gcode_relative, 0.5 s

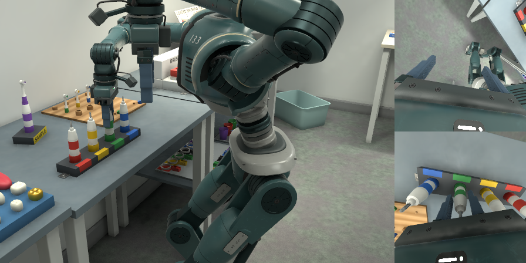R 377 -89 890, 0 0 -100, 12 99 0, 36. L 233 345 1138, 0 0 -100, 0 -100 0, 110. Base. Camera 199 1117 1381, -7 -91 -40, -100 8 1

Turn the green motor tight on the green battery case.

T1 G91 G1 X0.0 Y0.0 Z0.0 A0.1 B-0.1 C1.3 S20.1
